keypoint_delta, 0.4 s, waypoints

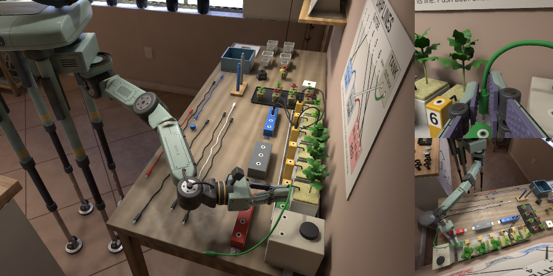R 191 600 508, 100 5 6, 6 -2 -100, 10. Base. Camera 724, -1 63 78, 100 1 0

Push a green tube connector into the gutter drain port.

R502514500500500489499501510 B500500500
